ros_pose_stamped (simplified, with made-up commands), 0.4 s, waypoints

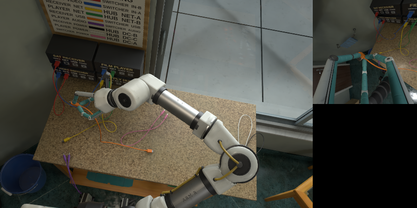R 419 39 516, 12 69 -71, -12 -70 -70, 12, tips 0 -22 199, 8 3 199, -7 3 199. Base. Camera 18 -216 1419, 45 -3 -89, 11 -99 8
pose: {position: {x: 0.4188, y: 0.0394, z: 0.5164}, orientation: {x: -0.921, y: 0.080, z: -0.034, w: 0.379}}
gripper: {position: 0.0123}
thumb: {thumb_x: 0.0000, thumb_y: -0.0219, thumb_z: 0.1994}
index: {index_x: 0.0077, index_y: 0.0028, index_z: 0.1990}
middle: {middle_x: -0.0069, middle_y: 0.0028, middle_z: 0.1990}
base: {forward: 0.0000, left: 0.0000, turn_left: 0.000}

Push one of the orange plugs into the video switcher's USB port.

pose: {position: {x: 0.4185, y: 0.0388, z: 0.5164}, orientation: {x: -0.921, y: 0.078, z: -0.033, w: 0.379}}
gripper: {position: 0.0091}
thumb: {thumb_x: 0.0000, thumb_y: -0.0220, thumb_z: 0.1993}
index: {index_x: -0.0049, index_y: 0.0021, index_z: 0.1946}
middle: {middle_x: 0.0055, middle_y: 0.0013, middle_z: 0.1946}
base: {forward: 0.0022, left: 0.0616, turn_left: 0.000}
